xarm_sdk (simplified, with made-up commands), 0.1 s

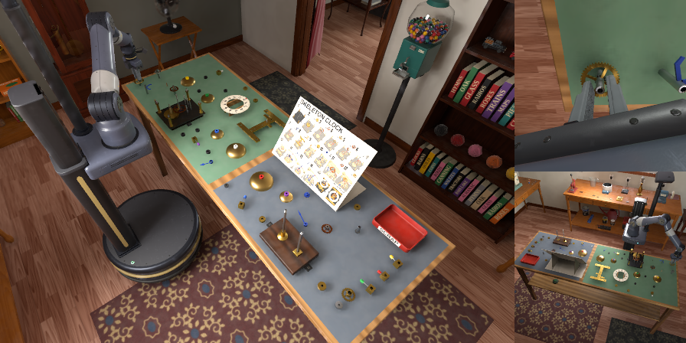R 342 524 57, 0 0 -100, 27 -96 0, 20. Base. Camera -62 -1179 1099, 38 52 -77, 80 -60 -1
arm.set_servo_cartesian([341.9, 524.4, 56.8, 179.9, 0.0, 15.9])
arm.set_gripper_position(155)
base.move(0.0, 0.0, 0.0)

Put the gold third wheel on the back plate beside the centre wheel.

arm.set_servo_cartesian([341.3, 524.5, 57.1, 179.9, 0.0, 15.9])
arm.set_gripper_position(55)
base.move(0.1, 0.0, 0.0)
